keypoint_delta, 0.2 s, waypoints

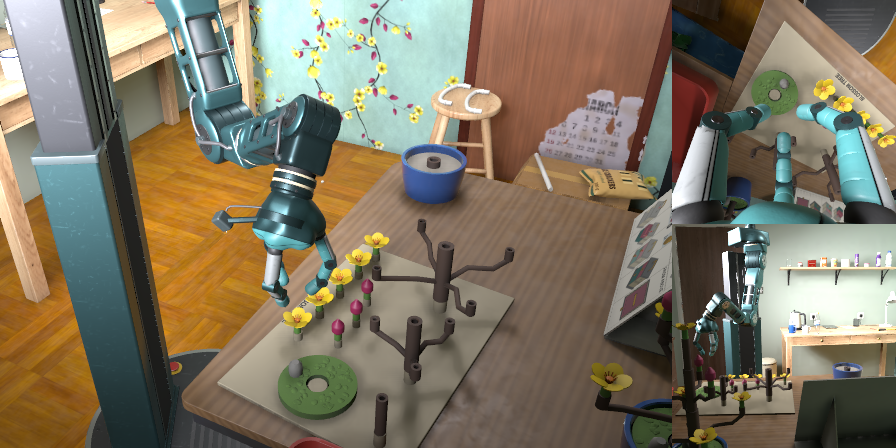R -63 627 784, 0 100 0, 43 0 90, 36, tips 0 -27 152, 23 13 152, -23 13 152. Base. Camera 824, 0 55 83, 100 0 0

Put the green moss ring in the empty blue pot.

R500519500t500500500i500500500m500500500 B500500500
